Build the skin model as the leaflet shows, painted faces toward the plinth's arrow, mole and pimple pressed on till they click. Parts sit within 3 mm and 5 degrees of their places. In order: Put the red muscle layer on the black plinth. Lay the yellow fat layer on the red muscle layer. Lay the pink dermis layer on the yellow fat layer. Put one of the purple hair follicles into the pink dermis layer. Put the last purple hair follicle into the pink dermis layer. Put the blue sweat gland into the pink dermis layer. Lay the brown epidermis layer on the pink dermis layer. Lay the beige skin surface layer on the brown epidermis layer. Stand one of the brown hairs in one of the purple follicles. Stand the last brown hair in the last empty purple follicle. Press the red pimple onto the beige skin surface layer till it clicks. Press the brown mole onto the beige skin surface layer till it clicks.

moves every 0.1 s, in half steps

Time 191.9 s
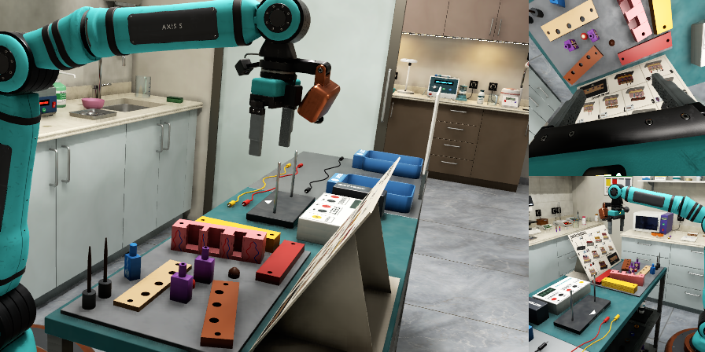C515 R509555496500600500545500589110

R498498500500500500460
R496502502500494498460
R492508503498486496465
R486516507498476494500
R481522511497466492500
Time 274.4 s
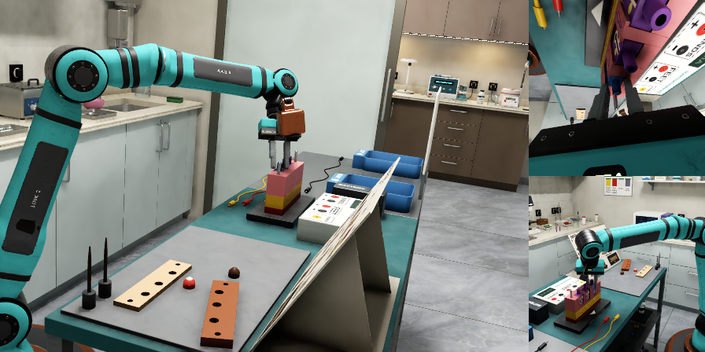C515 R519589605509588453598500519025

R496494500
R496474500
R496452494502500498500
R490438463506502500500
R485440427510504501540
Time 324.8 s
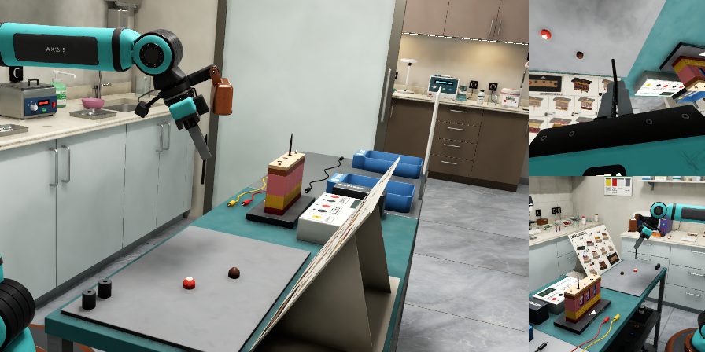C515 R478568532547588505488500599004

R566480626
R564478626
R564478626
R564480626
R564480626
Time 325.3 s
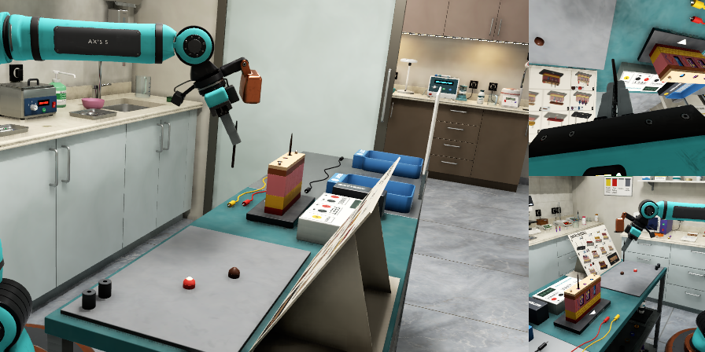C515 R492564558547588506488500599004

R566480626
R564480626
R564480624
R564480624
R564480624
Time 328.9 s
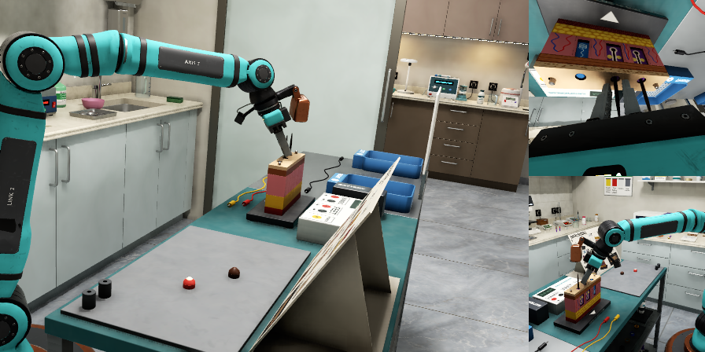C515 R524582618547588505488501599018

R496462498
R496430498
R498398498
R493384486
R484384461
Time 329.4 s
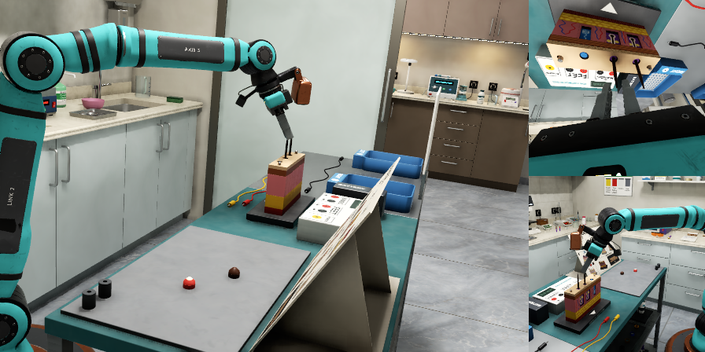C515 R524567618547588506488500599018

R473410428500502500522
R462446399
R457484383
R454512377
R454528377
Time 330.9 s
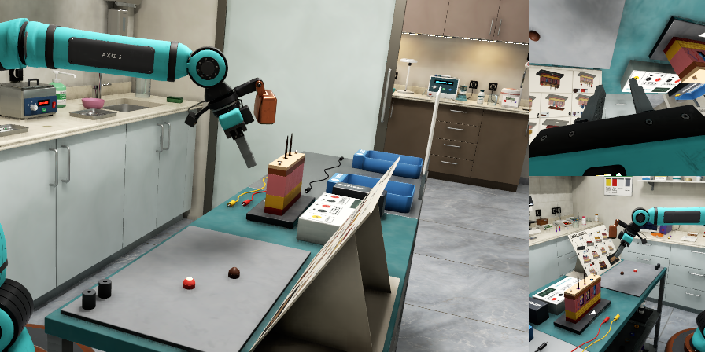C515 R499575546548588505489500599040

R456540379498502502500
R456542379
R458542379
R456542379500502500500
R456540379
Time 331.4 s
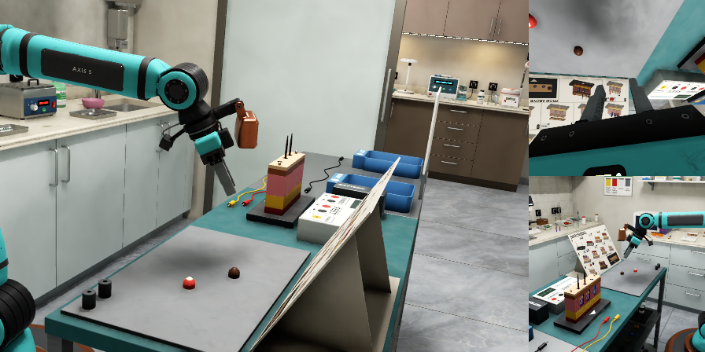C515 R490584520547588505490500600040

R456542377
R456544379498502500500
R457548381
R457552385
R464552400498502502500
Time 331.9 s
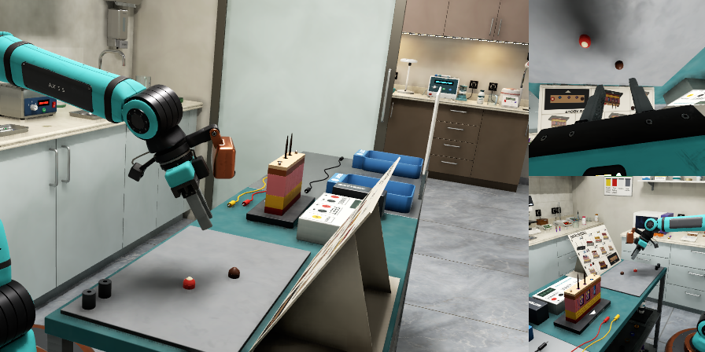C515 R481594494548588505491499600040

R473550426
R485538455
R491522479
hold
hold
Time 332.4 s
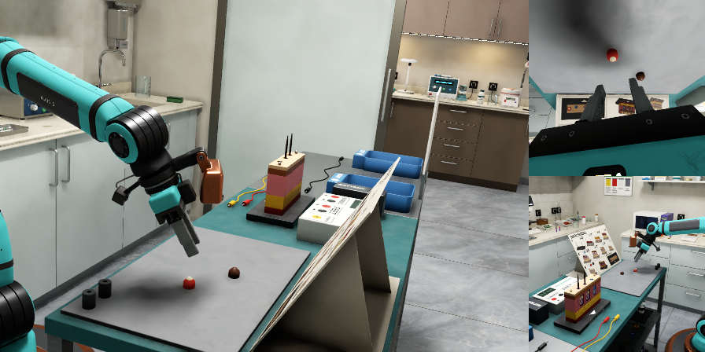C515 R478602484547588504492500600040

hold
R500518500
R500542500
R500570500500502498500
R498582502
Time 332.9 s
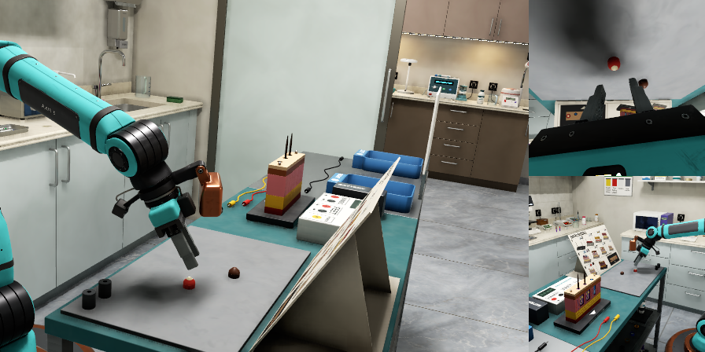C515 R478610484547588504492500600040

R496574502
R496556502
R498532500
hold
hold
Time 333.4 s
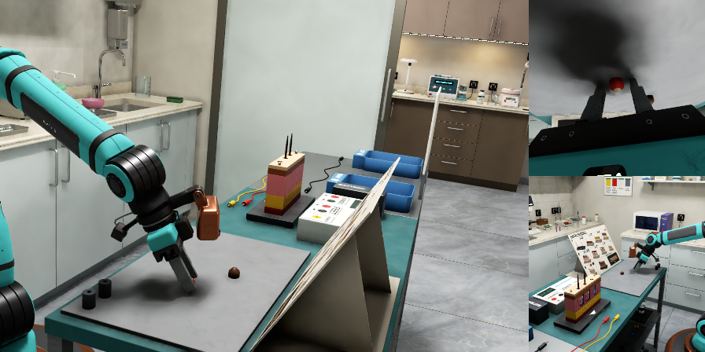C515 R478620484548588504493500600040

R498498502500500500466
hold
hold
hold
R498494500
R498478500
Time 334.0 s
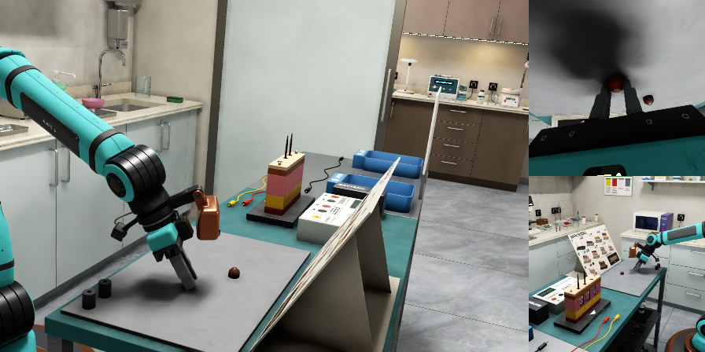C515 R478619484547588504492500600022

R500454502498498500500
R502422506498494500500
R503396514500490500500
R508386529500486500500
R511390541500486500500
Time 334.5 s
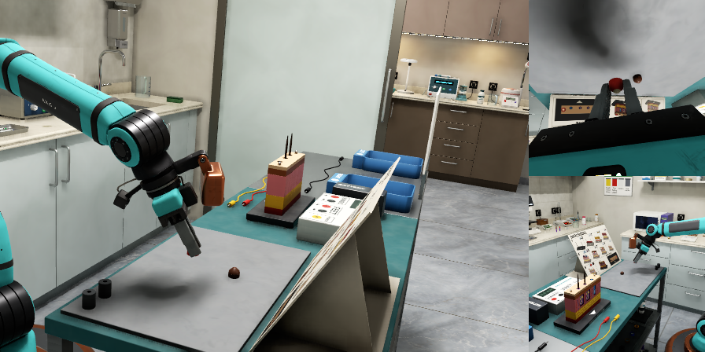C515 R479601487547588506487501599022

R513410543500486500500
R512434537
R507462522502494500500
hold
hold
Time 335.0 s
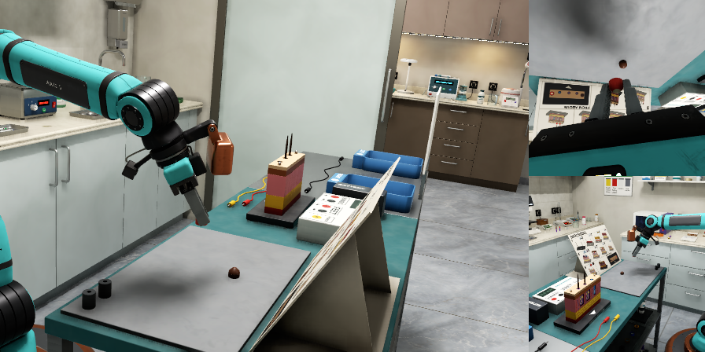C515 R481591493546588509481500598022

hold
R507494522
R517488549
R529480582
R537474607
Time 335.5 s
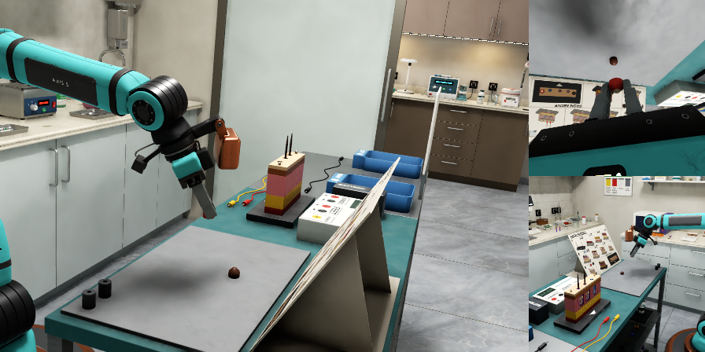C515 R484589501546588508481501598022

R542470621
R546468627
R546468629
R546468629
R546468629502498498500
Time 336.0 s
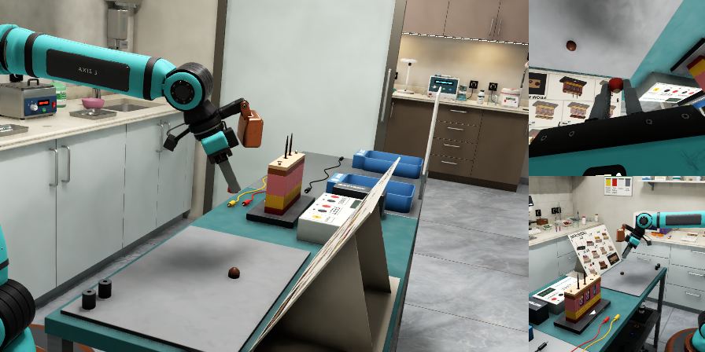C515 R494583528546588508481501598022

R546468629
R546468629
R546468631
R546468631
R546468629
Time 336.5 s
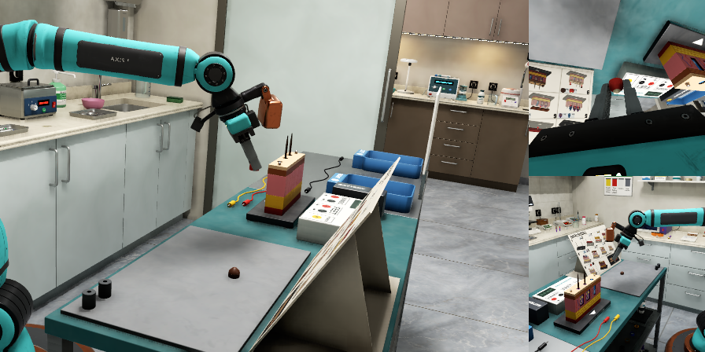C515 R504577555547588508481501598022

R546468629
R546470629
R546472629
R546478629
R546494623
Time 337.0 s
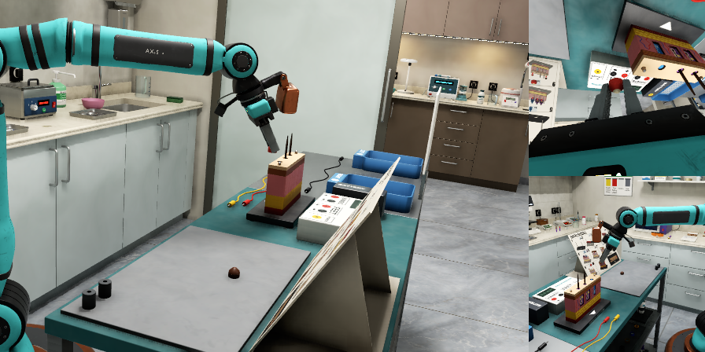C515 R514571583547588509481501598022

R541510613
R527530580
R513538543
R503530514
hold
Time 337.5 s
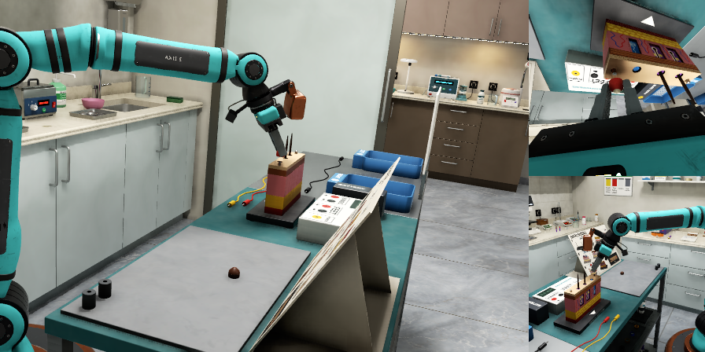C515 R519578596547588509481500598022

hold
hold
hold
R496506498
R496514498
R496518498
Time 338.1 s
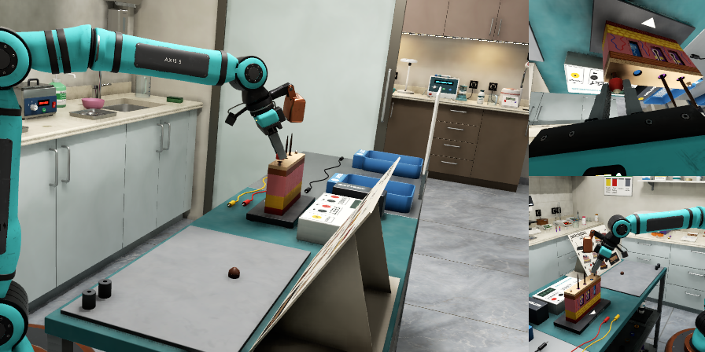C515 R519580596547588509481500598022

R496516498
R496514500
R496514500
R496512500
R496512500
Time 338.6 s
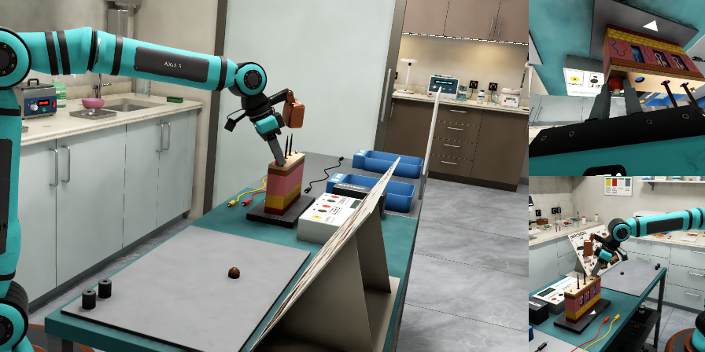C515 R519583596547588509481500598022

R496508500500500502500
R496508500
hold
hold
R496500500
R496494500
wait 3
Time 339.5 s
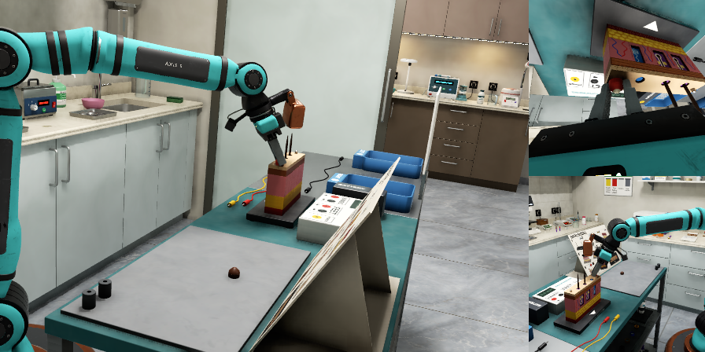C515 R519583596546588509481501598022

R496494500502500500514
R496494500502500500513
hold
hold
R498484498
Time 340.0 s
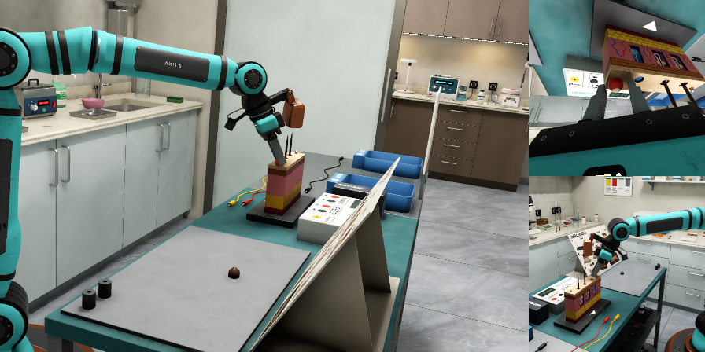C515 R519582596546588509481500598035

R498464498
R493446482
R485444449
R477458414500500498506
R473484390500498498500
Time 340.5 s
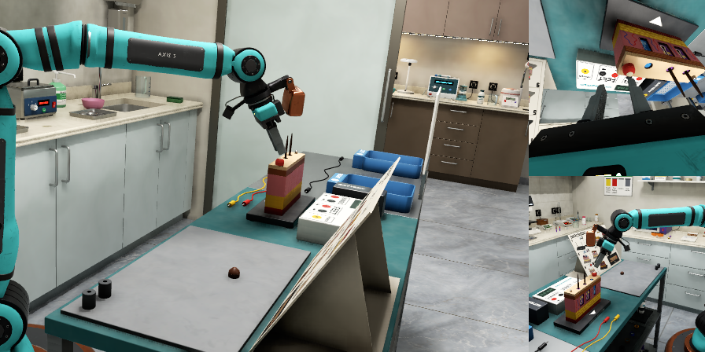C515 R517574587547588510480500598040

R470508380
R470524376
R470530374
R470532374500498498500
R468534374
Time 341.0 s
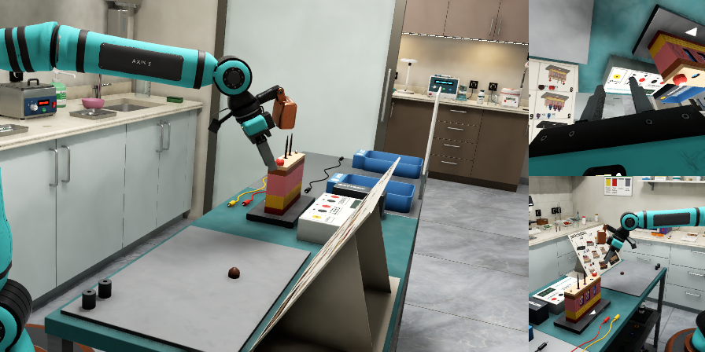C515 R512579560547587511479499598041

R468534374
R470534376
R470534376498500500500
R470534376
R470534376498498498500
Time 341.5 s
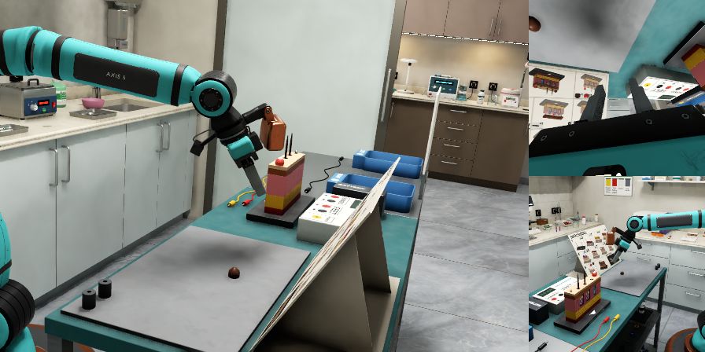C515 R506587534548587511478499598041

R470536376
R470540376
R472542378
R471546382498500500500
R476546400498498500500
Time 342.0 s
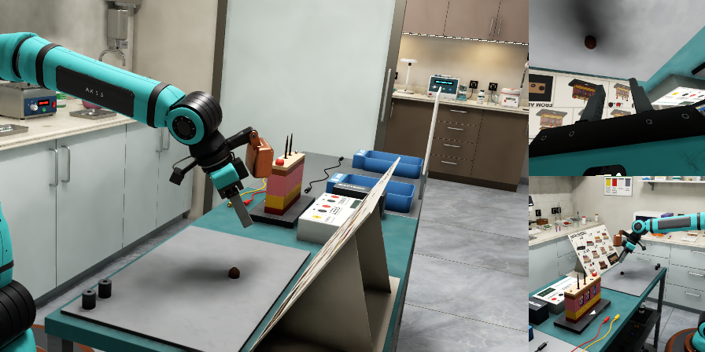C515 R500596508548587512477500597041

R481546427
R489536455
hold
hold
hold
hold
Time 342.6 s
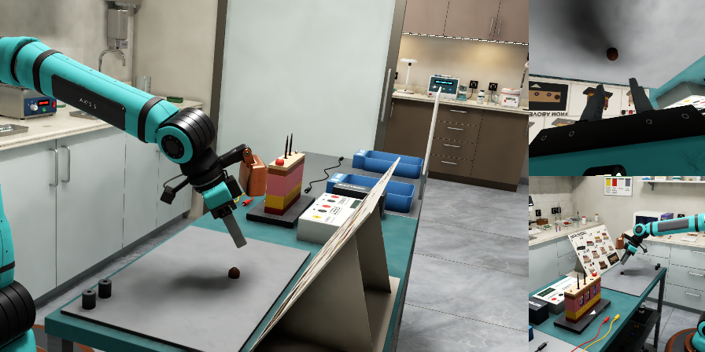C515 R498602500548587512476500597041

R498520500
R498542500500500498500
R498570500
R498582500
R496576502
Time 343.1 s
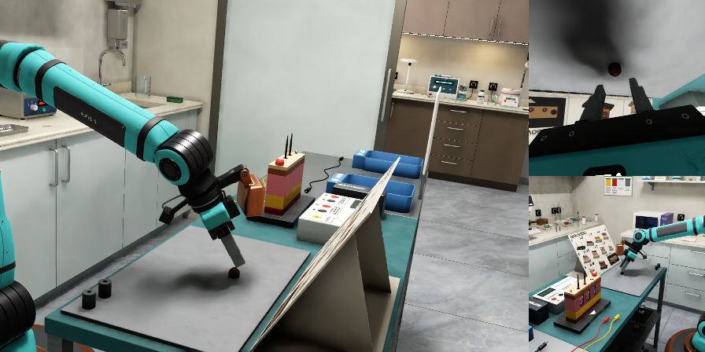C515 R498614500549586512476500597041

R496556502
R496530502
R498512500
hold
R498498500500500500466
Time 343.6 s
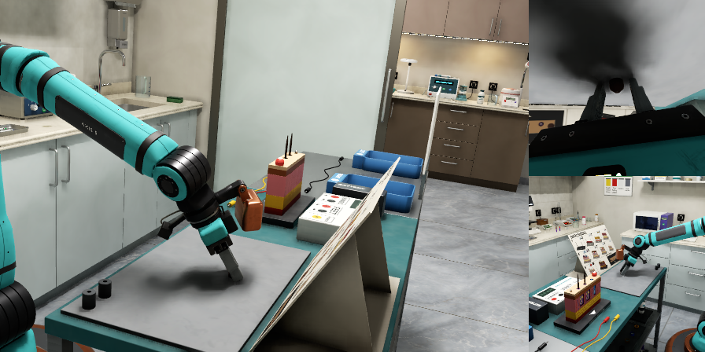C515 R498620500549586512476500597040

hold
hold
hold
R500496500
R500478500
R500454502500498500500
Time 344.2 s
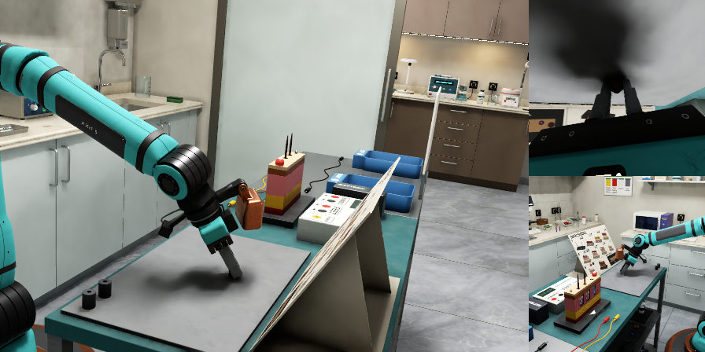C515 R498618500549586512476500597021

R499420508500488500500
R501396516500478500500
R504386530500470500500
R507390543500468500500
R507410547502472500500
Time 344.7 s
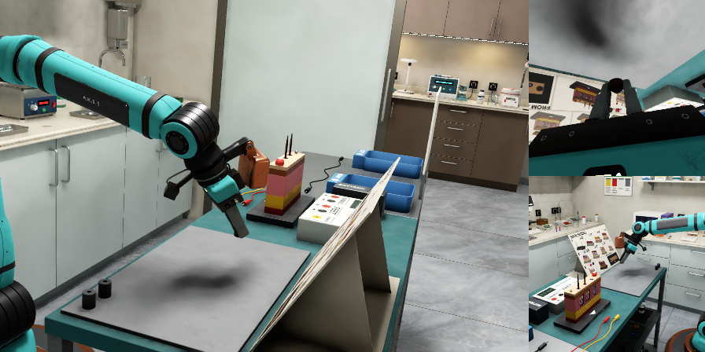C515 R499597505546587519460501592021

R505434540502480500500
R502462524502488500500
R501482512
hold
hold
hold
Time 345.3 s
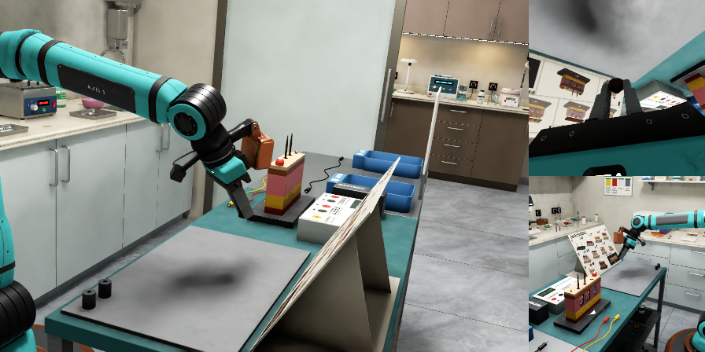C515 R500591509544587524454500589021

R503492522500498500500
R509484549498496500500
R519474581498492500500
R525468606500490498500
R528464622502490498500
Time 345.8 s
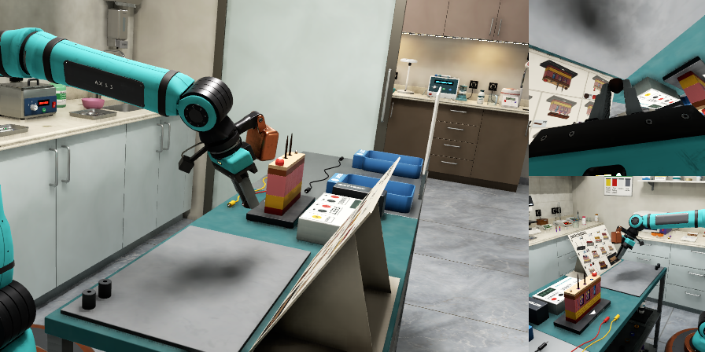C515 R503588521543587524450501587021

R530462628502490498500
R530460630500490500500
R532460632502488500500
R532462632502488500500
R532462632502488498500
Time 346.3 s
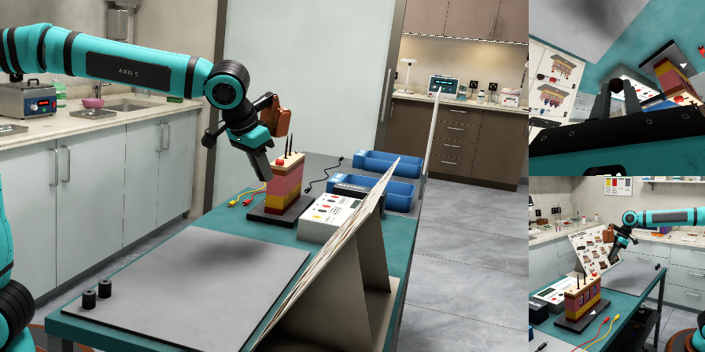C515 R510580548541587527444500583021

R530462630502488498500
R530460630502488498500
R532462630502488500500
R532460630502490500500
R532460630502490500500
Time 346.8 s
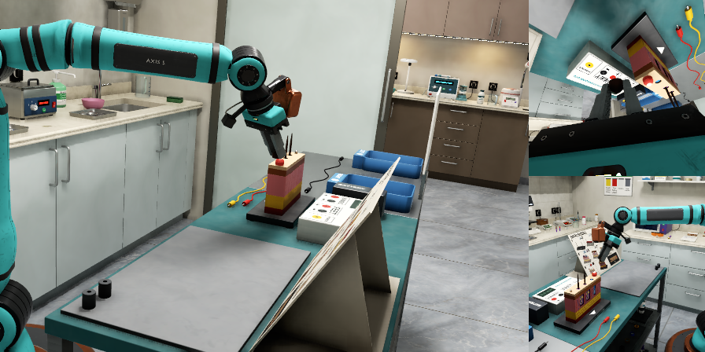C515 R517572576539587531438501578021

R530460630502490500500
R530462630502488500500
R530462630502488498500
R530462630500488498500
R530462630500488498500
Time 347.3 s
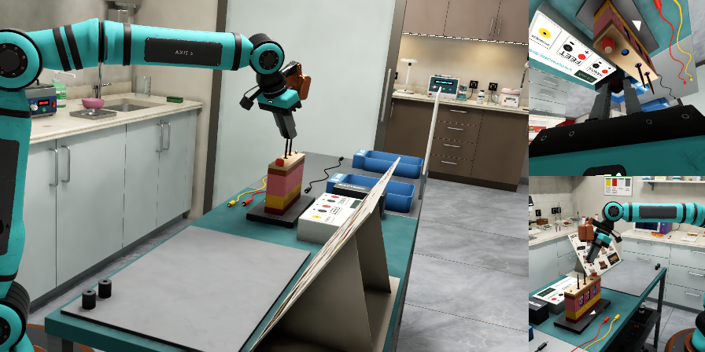C515 R523565604537587534432501573021

R530466630502488500500
R530474630502488500500
R530494628502486500500
R528516622502486500500
R520556589502488500500
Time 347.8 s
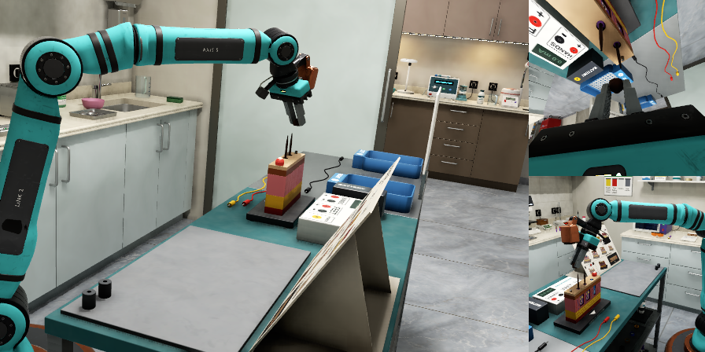C515 R530562631533587537425500566021

R511584553502492498500
R501586520
R496568504
R496540500500498500500
hold
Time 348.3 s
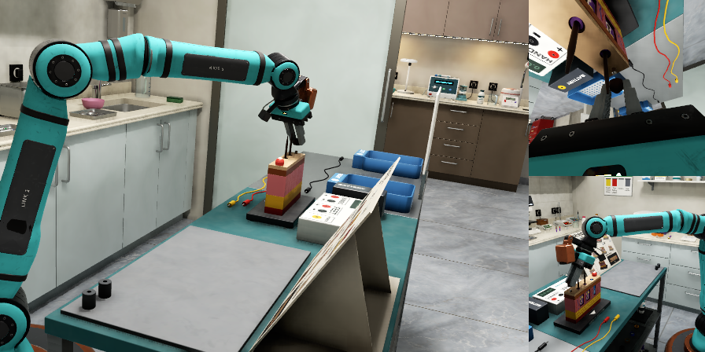C515 R532577638532586539423500563021

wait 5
R498496498
hold
hold
R496504498
R496512498500502500500
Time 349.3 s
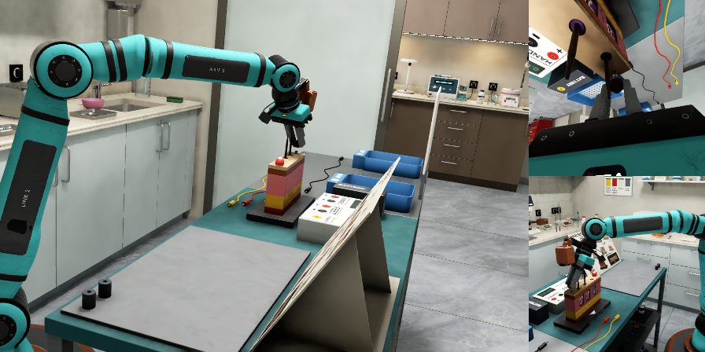C515 R532578638532587539422500563021

R496516498
R498514498
R498512498
R498512500
R496514500
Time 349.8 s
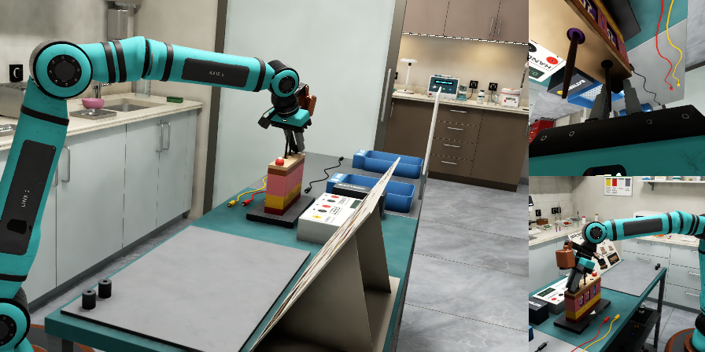C515 R532582638532587539423500563021

R496514500
hold
hold
hold
R498500498
R498494498
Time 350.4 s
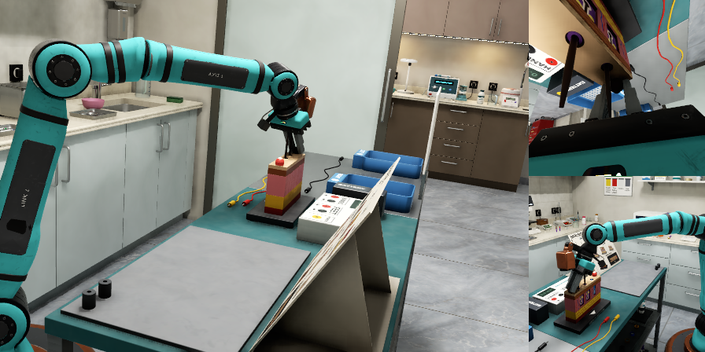C515 R532583638532586539423500563021

R498492498
hold
hold
R496492498500500500515
R496492498500500500513
hold
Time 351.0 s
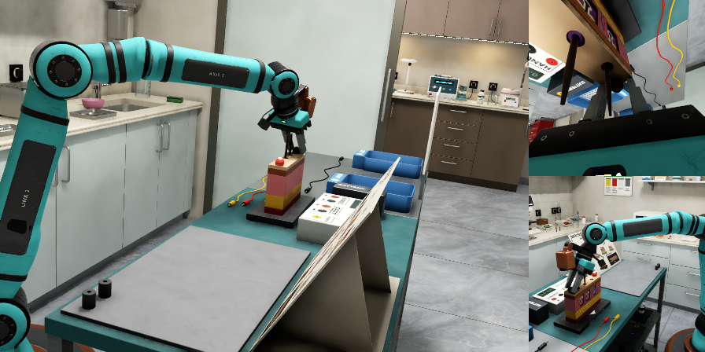C515 R532582638532587538423500563034

hold
R498494500
R498476500
R496450500
R492418495500504500500
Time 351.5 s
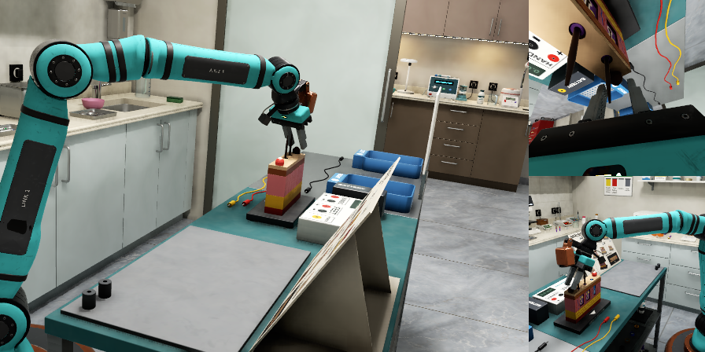C515 R532578638532587538423500564034

R487394491500508500500
R471384482500514500500
R454386471500516500540
R432400460500516498540
R417414451500516498540
